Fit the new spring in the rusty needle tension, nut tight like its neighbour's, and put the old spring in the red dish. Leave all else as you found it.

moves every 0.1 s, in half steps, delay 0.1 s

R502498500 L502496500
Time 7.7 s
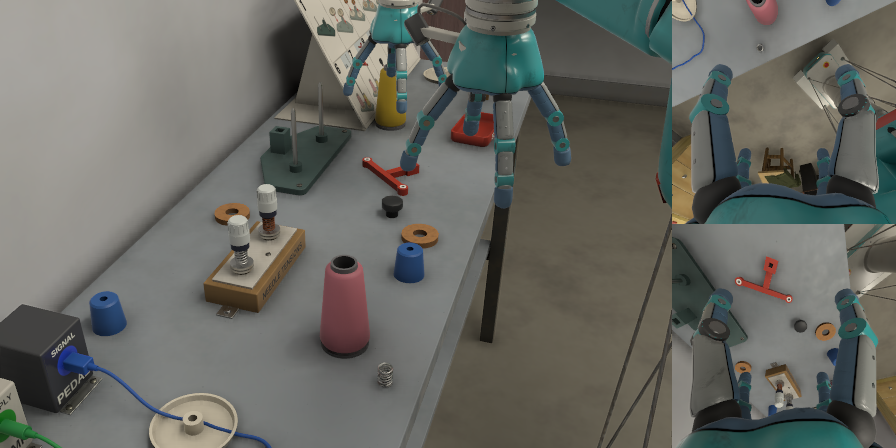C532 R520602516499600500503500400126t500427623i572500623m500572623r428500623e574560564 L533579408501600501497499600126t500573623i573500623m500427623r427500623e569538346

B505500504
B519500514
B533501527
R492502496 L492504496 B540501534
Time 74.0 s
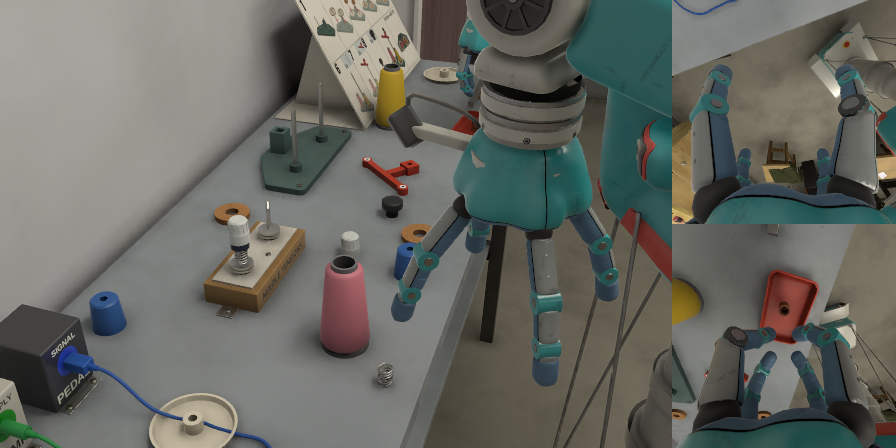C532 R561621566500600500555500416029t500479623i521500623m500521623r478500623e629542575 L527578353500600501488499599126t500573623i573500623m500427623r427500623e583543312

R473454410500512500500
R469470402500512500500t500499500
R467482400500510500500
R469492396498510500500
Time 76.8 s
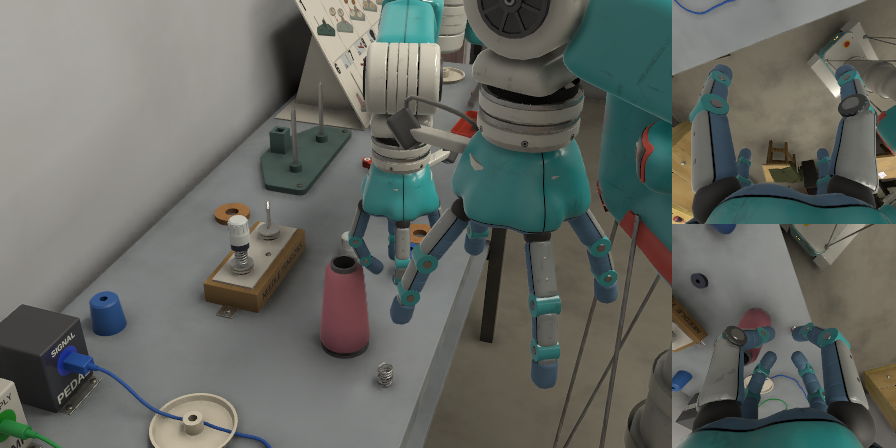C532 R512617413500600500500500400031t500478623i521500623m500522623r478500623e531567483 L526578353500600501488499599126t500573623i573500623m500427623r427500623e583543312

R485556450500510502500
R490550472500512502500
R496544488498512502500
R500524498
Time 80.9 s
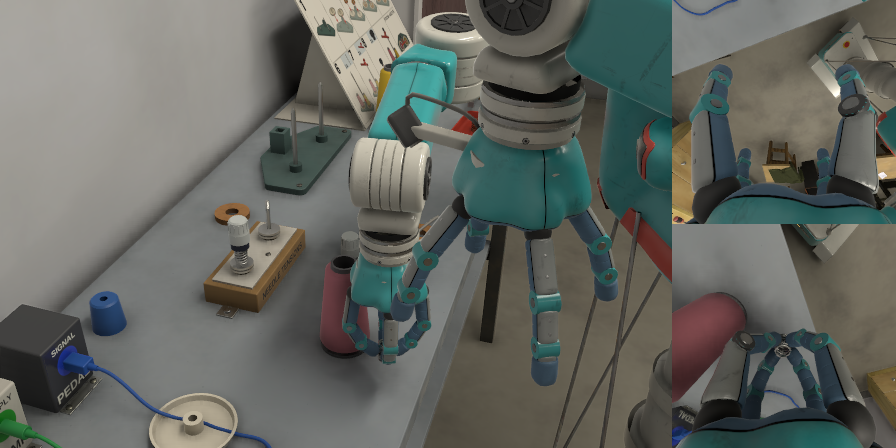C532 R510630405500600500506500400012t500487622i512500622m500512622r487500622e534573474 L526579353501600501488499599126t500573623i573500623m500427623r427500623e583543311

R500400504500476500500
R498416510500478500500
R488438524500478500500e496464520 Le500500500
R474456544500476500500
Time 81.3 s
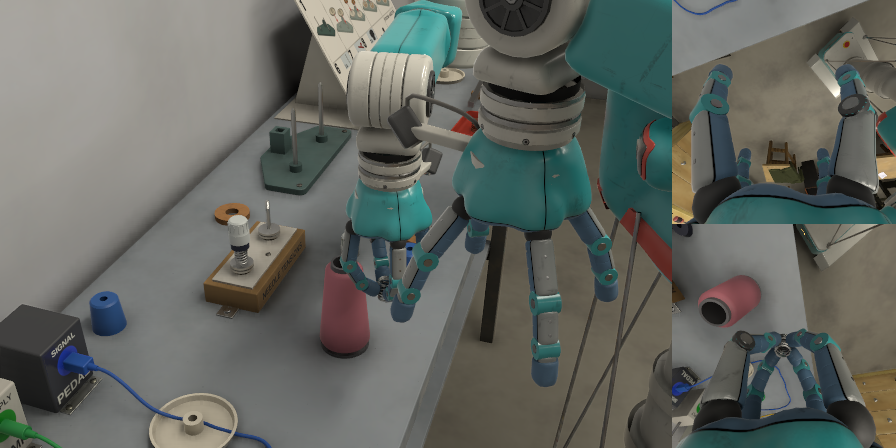C532 R510611407500600500523500403012t500487622i512500622m500512622r487500622e534564476 L527579353501600501488499599126t500573623i573500623m500427623r427500623e583543312

R463470566500476500500
R455484585500476500500
R449494595500478500500
R447498599500478500500
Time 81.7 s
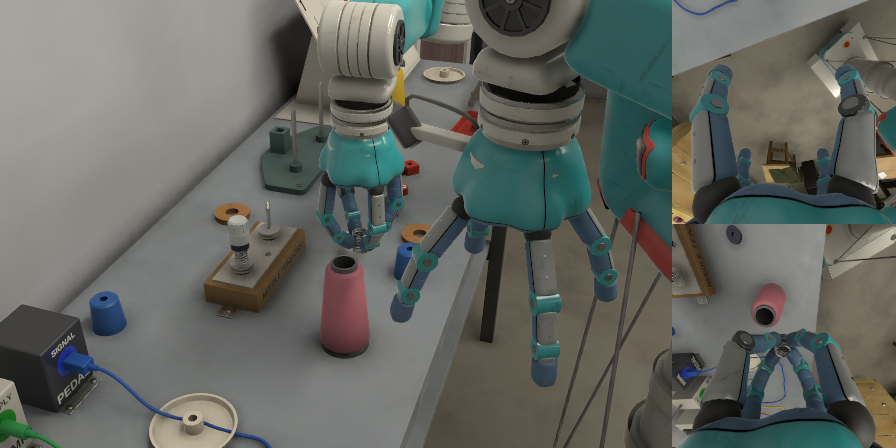C532 R501606422500600500540500408012t500487622i512500622m500512622r487500622e529562491 L526579353501600501488499599126t500573623i573500623m500427623r427500623e583543312

R447498597500476500500e487500576
R447496597500476500500
R447496597500476500500
R445498597500478500500
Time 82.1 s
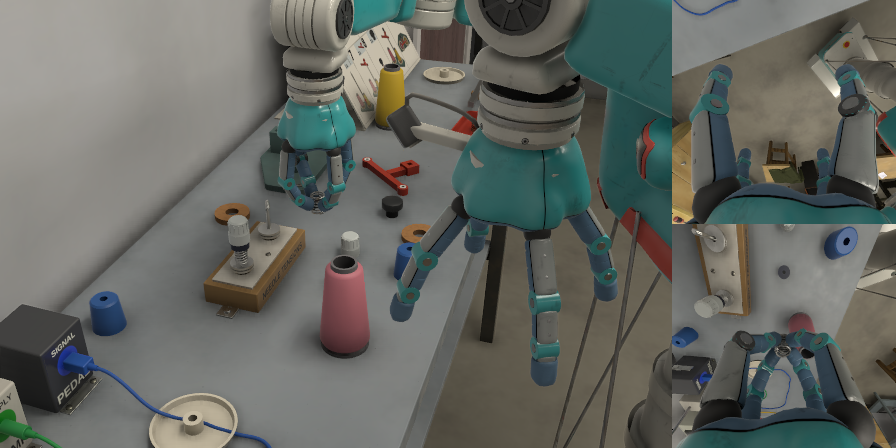C532 R489605443500600500555500417012t500487622i512500622m500512622r487500622e527563506 L527578353500600501488499599126t500573623i573500623m500427623r427500623e583543311

R447504595502478500500
R449512593502476500500i486499492r514499492
R457526580500476500500i486499492r514499492
R467540562500476500500t500510494i486499493r514499492
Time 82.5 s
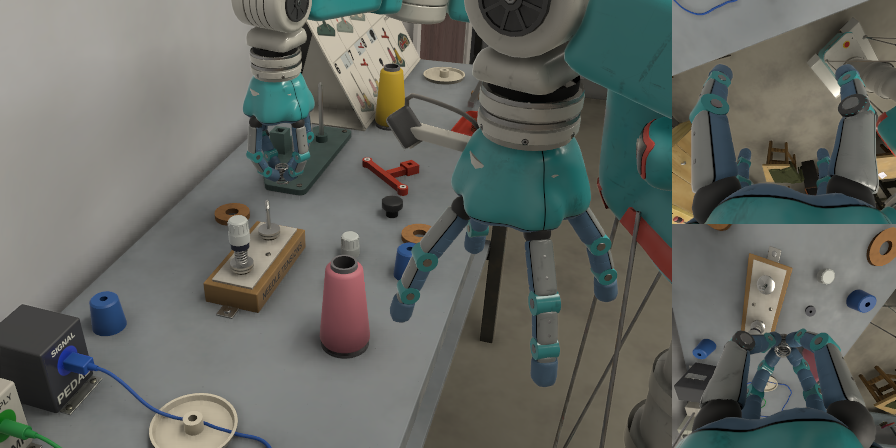C532 R478608463500600500569500427012t500487622i512500622m500512622r487500622e527566516 L526579353501600501488499599126t500573623i573500623m500427623r427500623e583543311

R478548540500476500500i486499493r514499493e500518520
R490548520500476500500i486499493r514499493e500518512
R498532508500482502500t500509495i486499493r514499493e500520510
R502514502i486499492r514499492e500514506
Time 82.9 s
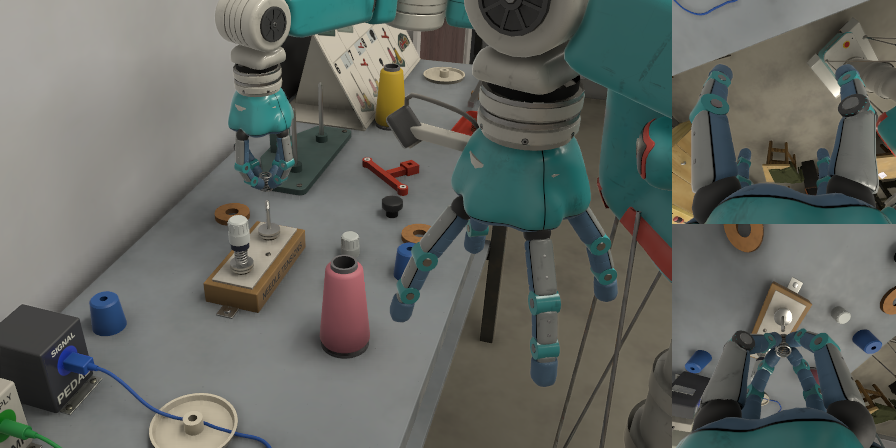C532 R473618471500600500580500440012t500487622i512500622m500512622r487500622e527570520 L526578353500600501488499599126t500573623i573500623m500427623r427500623e583543311

R500500500500498500500i486499492r514499492e500500498
Ri486499492r514499492
Ri486498492r514499492
Ri486498492r514498492
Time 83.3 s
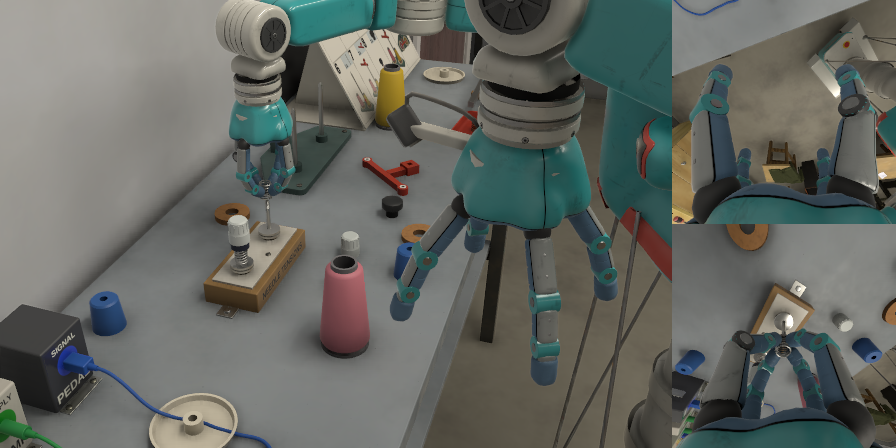C532 R473619471500600500582500442012t500487622i512500622m500512622r487500622e527570520 L527578353500600501488499599126t500573623i573500623m500427623r427500623e583543311

Ri486498492r514498492
Ri486498492r514498493
R502498500i486498492r514498493
R502504500i486498492r514498492
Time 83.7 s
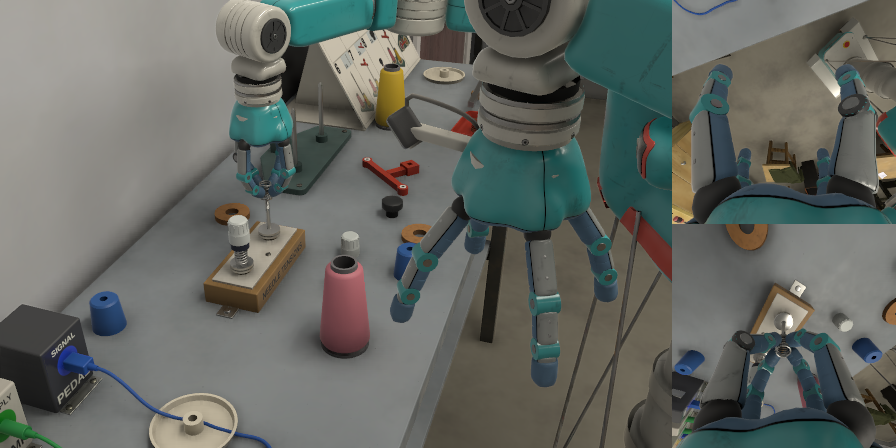C532 R473619471500600500582500442012t500487622i512500622m500512622r487500622e527570520 L527579353501600501488499599126t500573623i573500623m500427623r427500623e583543311

R502510500i486498492r514498492
R502514500i486498492r514498492
R502528500i486498492r514498492
R502542500i486498492m499487493r514498492
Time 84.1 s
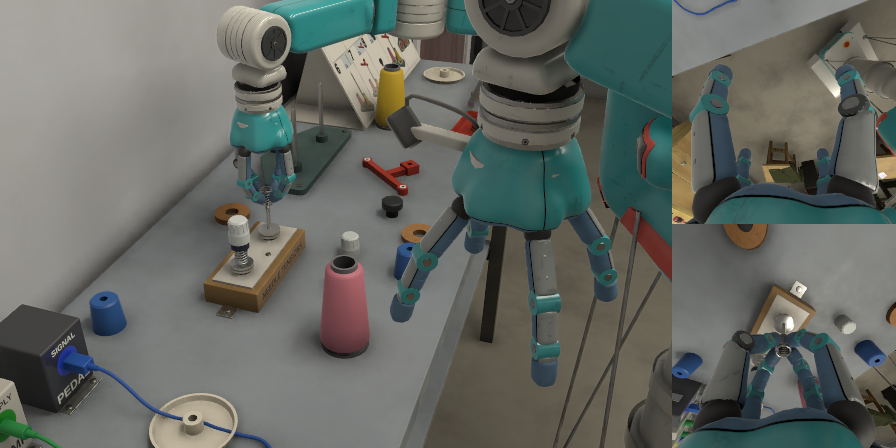C532 R473623470500600500582500442012t500487622i512500622m500512622r487500622e527573520 L527578353500600501488499599126t500573623i573500623m500427623r427500623e583543311

R502548500i486498492m499487493r514498492
R502544502i486498492m499487493r514498492
Ri486498492m499487493r514498492
R502500500i486498492m499487493r514498492
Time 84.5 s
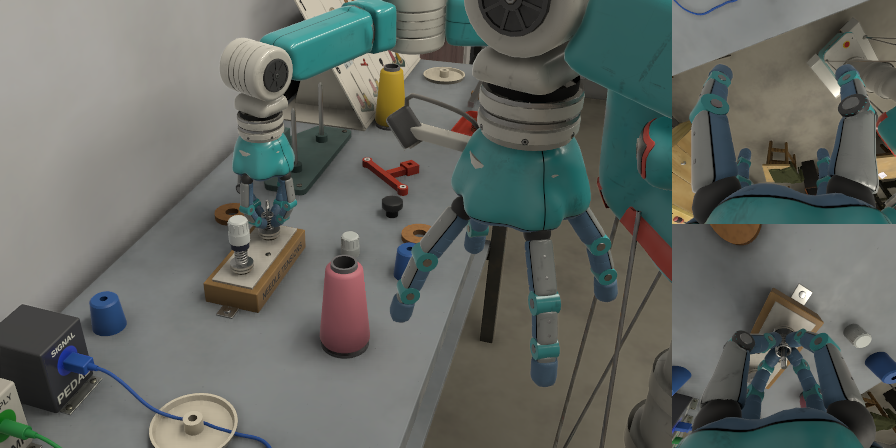C532 R473632471500600500582500442012t500487622i512500622m500512622r487500622e527577520 L527578353500600501488499599126t500573623i573500623m500427623r427500623e583543311

Ri486498493m499487493r514498493
Ri486498493m499487493r514498493
Ri486498492m499487493r514498493
Ri486498492m499487493r514498493
Rt500507497i489498495m499490495r511498495
R502498500t500502499i496499499m500497499r504499499
R502496500t500499500i501500500m500501500r499500500
Rt500498500i502500500m500502500r498500500
Rt500497500i503500500m500503500r497500500
Rt500496500i504500500m500504500r496500500
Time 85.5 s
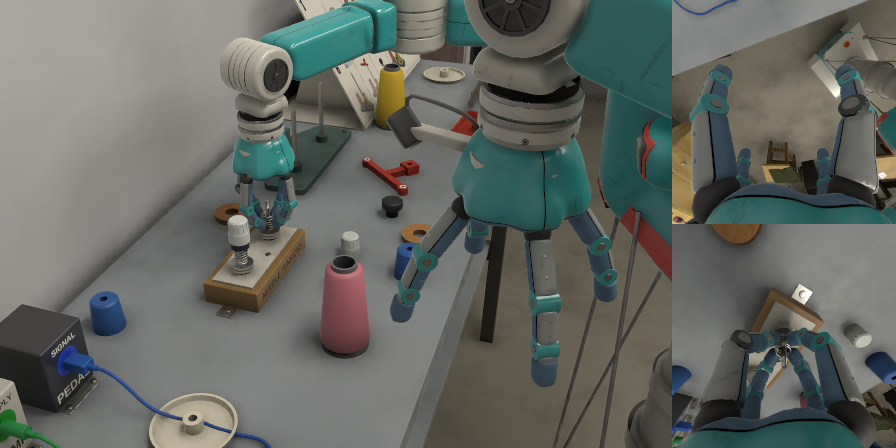C532 R473631470500600500582500442017t500484622i514500623m500515623r484500622e527577520 L526579353501600501488499599126t500573623i573500623m500427623r427500623e583543311

R502492502t500491500i510500500m500510500r491500500
R502474502i510500500
R502452500t500495501r494500501
R504436498t500498501m500504501
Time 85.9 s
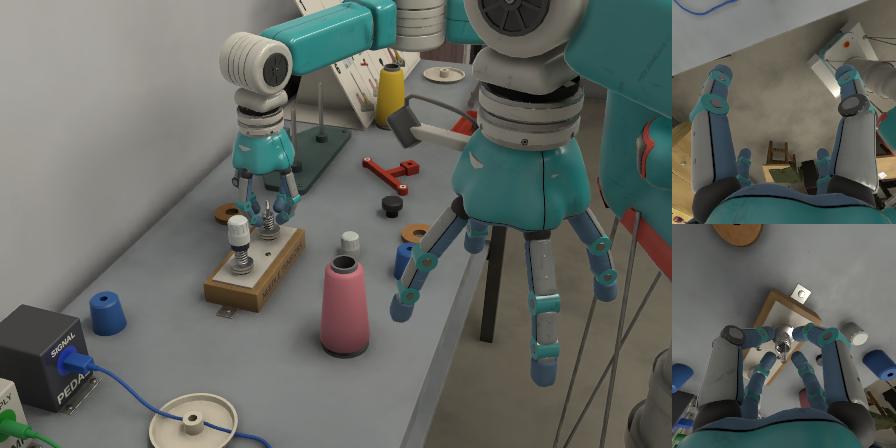C532 R473627471500600500582500442034t500476622i524500623m500523622r476500622e527575520 L526578353501600501488499599126t500573623i573500623m500427623r427500623e583543311

R506432496
R518446488t500499500r499500500
R534462476
R556484461e502488508
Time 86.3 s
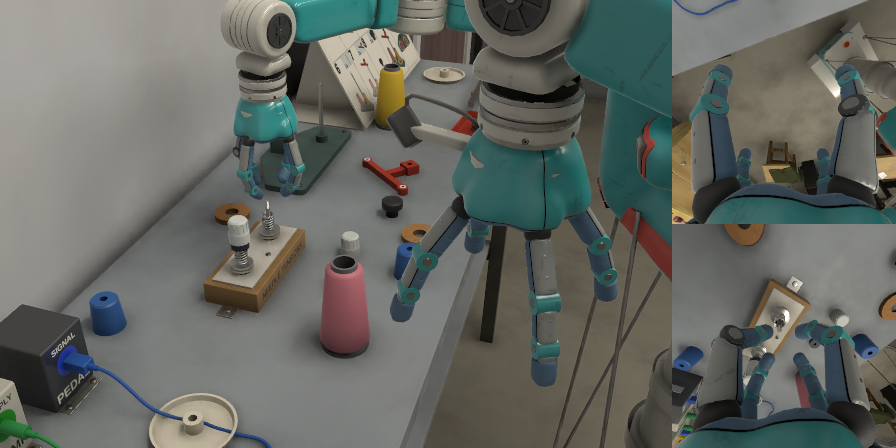C532 R477616468500600500582500442037t500475623i525500623m500525623r475500623e527570520 L526578353501600501488499599126t500573623i573500623m500427623r427500623e583543311

R569500449e502492506
R571518447e500506500
R563534453
R550556465
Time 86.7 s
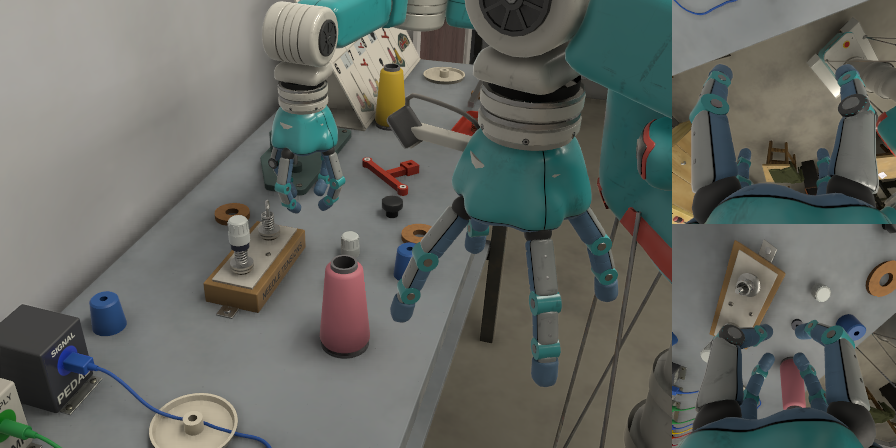C532 R491620457500600500582500442037t500475623i525500623m500525623r475500623e527570520 L527578353501600501488499599126t500573623i573500623m500427623r427500623e583543311

R534564478
R520560488
R508546496
R504524498
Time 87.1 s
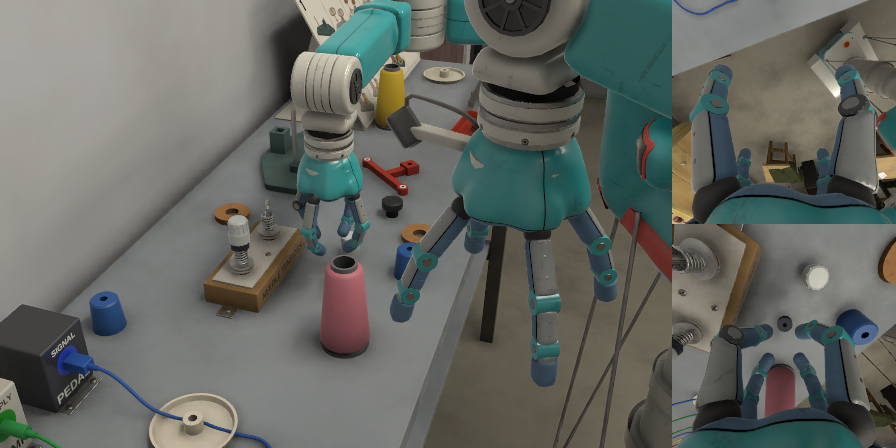C532 R495633454500600500582500442037t500475623i525500623m500525623r475500623e527577520 L526578353501600501488499599126t500573623i573500623m500427623r427500623e583543312

R502506500
hold
hold
R502516500
R502534498
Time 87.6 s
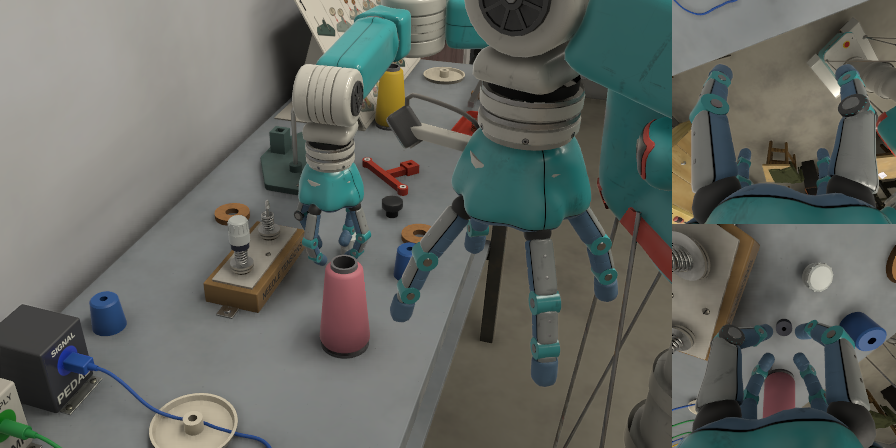C532 R495634454500600500582500442037t500475623i525500623m500525623r475500623e527579520 L526578353500600501488499599126t500573623i573500623m500427623r427500623e583543312

R502542498
R502538500
R502530502
R502520502
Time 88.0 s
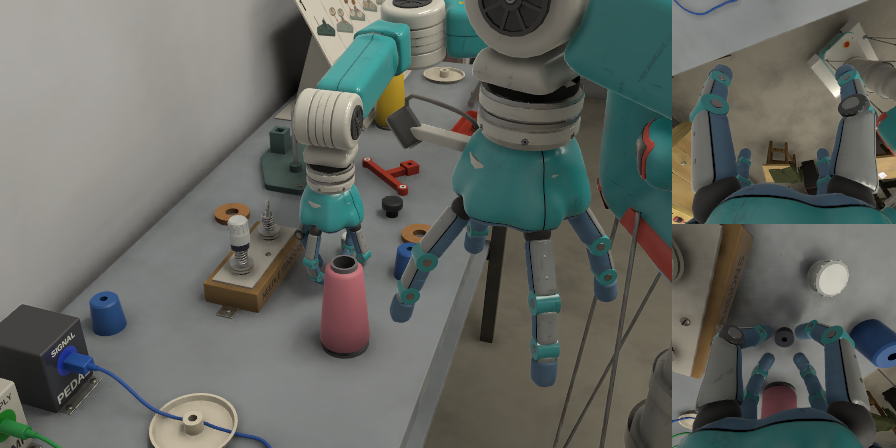C532 R495643454500600500582500442037t500475623i525500623m500525623r475500623e527584519 L526579353501600501488499599126t500573623i573500623m500427623r427500623e583543311

R502510500
hold
hold
R500498500t500505500i496500500m500495500r504500500
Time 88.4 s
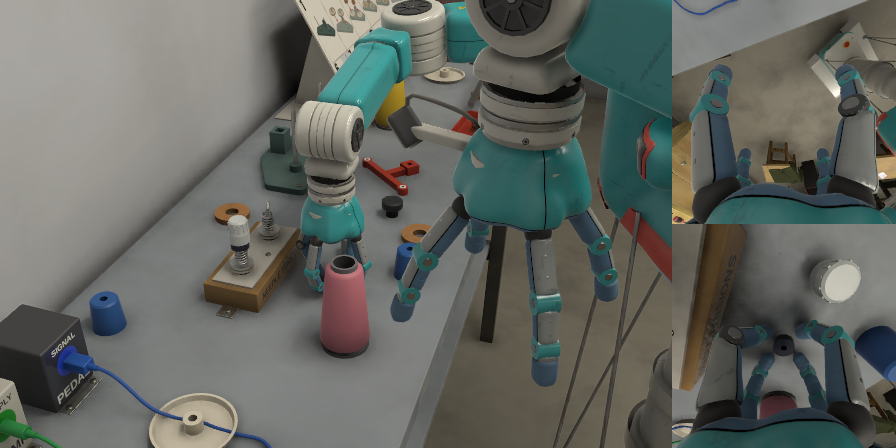C532 R496645454500600500582500442037t500475623i525500623m500525623r475500623e527585519 L527578353500600501488499599126t500573623i573500623m500427623r427500623e583543311

hold
Rt500505500i496500500m500495500r504500500
Rt500505500i496500500m500495500r505500500
Ri496500500m500496500
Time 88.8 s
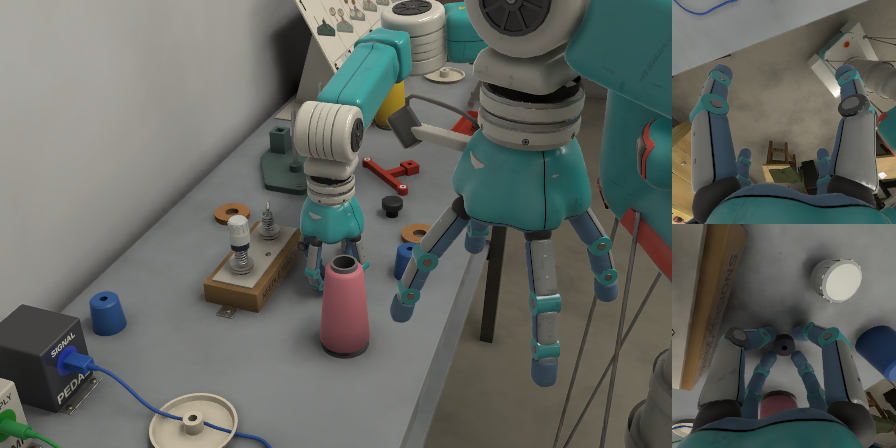C532 R495645454500600500582500442026t500481623i521500623m500520623r479500623e527585519 L526578353501600501488499599126t500573623i573500623m500427623r427500623e583543311

Rt500501500i499500500m500499500r501500500
Rt500505498i493500497m500492497r507500497
Rt500509496i487500494m500486494r513500494
Rt500511494i484500492m500483491r516500492
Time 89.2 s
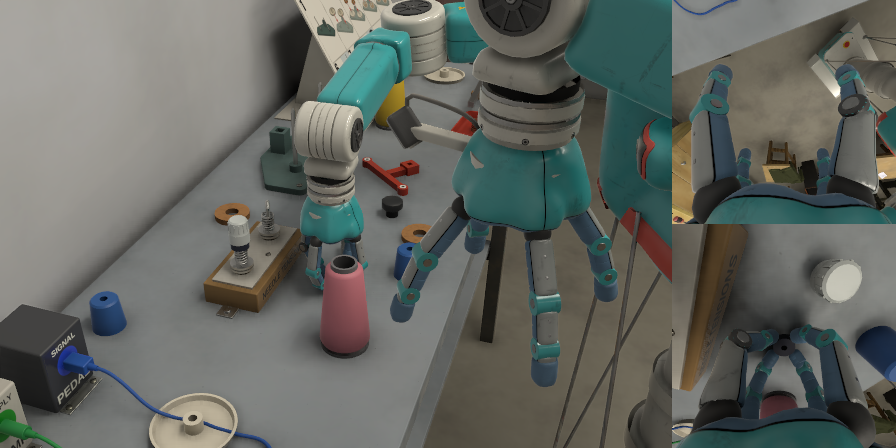C532 R495645454500600500582500442019t500484622i516500622m500516622r484500622e527585519 L526579353501600501488499599126t500573623i573500623m500427623r427500623e583543311

Rt500510495i487500494m500485492r513500494
hold
R502496500
R502486500500498500500
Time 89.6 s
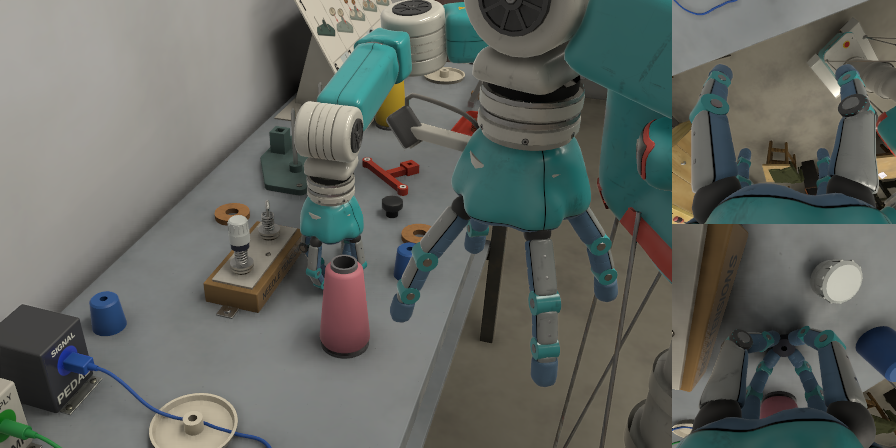C532 R495645454500600500582500442018t500485622i516500621m500516622r484500622e527585519 L526578353501600501488499599126t500573623i573500623m500427623r427500623e583543312

R502470500500494500500
R500446500500490502500
R500426502500490500500e498456504
R492412506500490500500
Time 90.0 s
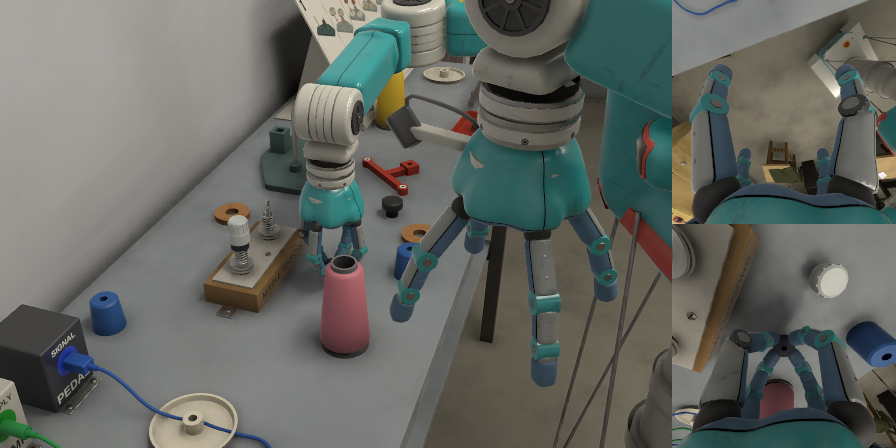C532 R495635454500600500585500447018t500485622i516500621m500516622r484500622e527579520 L526578353501600501488499599126t500573623i573500623m500427623r427500623e583543312

R482408514500490500500
R470418524500490500500
R458434534500490500500
R446452541500488500500
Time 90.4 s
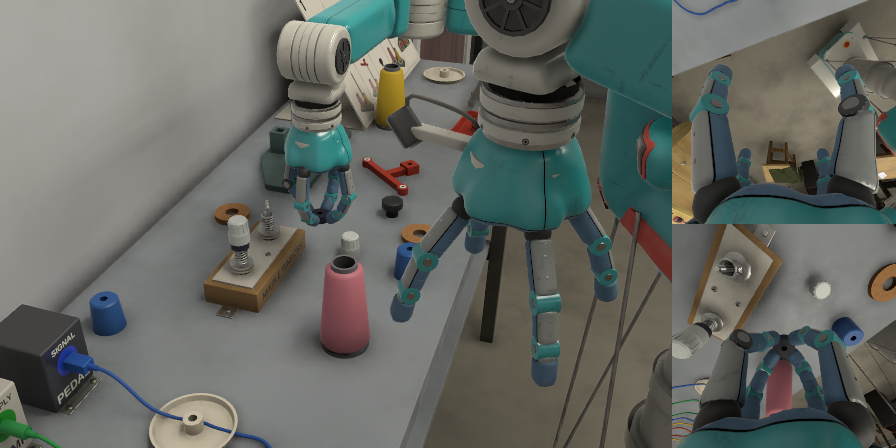C532 R489619459500600500589500454018t500485622i516500621m500516622r484500622e527570521 L526578353500600501488499599126t500573623i573500623m500427623r427500623e583543311

R435470549500490500500
R437486549500490500500
R448504543500490500500
R464518528500490500500
